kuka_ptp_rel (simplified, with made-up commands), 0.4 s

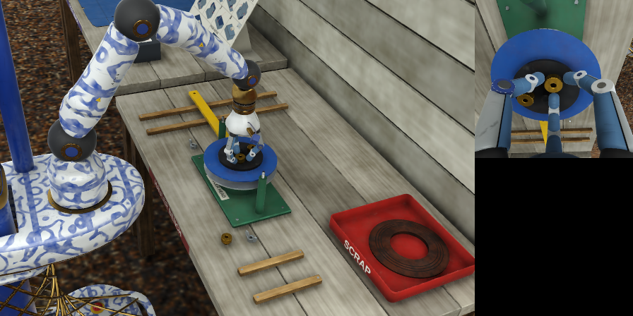R joints 12 23 12 108 -6 50 -144, 494 -18 137, 0 0 -100, -84 54 0, 33, tips 0 -24 147, 21 12 147, -21 12 147. Torso joints 495. Base. Camera -40 -1127 1063, 34 72 -61, 92 -39 6

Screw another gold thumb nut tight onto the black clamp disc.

PTP_REL {A1 1.26, A2 0.41, A3 1.51, A4 0.07, A5 -0.95, A6 -0.26, A7 -7.16}
GRIP(30.7)
SET_thumb({thumb_x 0.0, thumb_y 2.5, thumb_z 0.5})
SET_index({index_x -1.9, index_y -0.9, index_z 0.3})
SET_middle({middle_x 1.7, middle_y -1.1, middle_z 0.0})
